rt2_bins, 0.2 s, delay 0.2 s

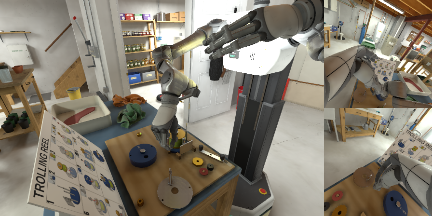R 648 184 147, -10 15 -98, 88 47 -2, 0, tips 19 45 121, 20 58 123, 7 49 65, -11 47 58. L 538 256 468, 34 -78 -52, -94 -34 -11, 104, tips 9 10 133, 25 -112 135, 6 -113 135, -11 -113 131. Base. Camera 852 558 498, -39 -82 -43, -89 45 -4

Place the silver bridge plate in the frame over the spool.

0 132 130 125 128 128 147 253 126 121 129 127 135 129 128 127 132 128 127 131 128 128 128 128 128 128 0 128 128 128 128 128 128 128 128 128 128 128 128 128 128 128
